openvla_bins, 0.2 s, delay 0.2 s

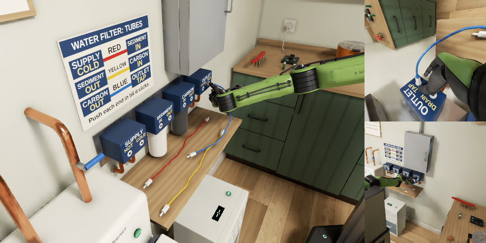R 139 -155 1139, -38 -67 63, 31 55 77, 18, tips 15 24 125, 15 70 125, 6 43 74, -10 40 66. Base. Camera 701, -1 -82 -57

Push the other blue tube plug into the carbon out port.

130 106 99 135 134 140 47 128 128 128 128 128 128 128 128 128 128 128 128 128 128 128
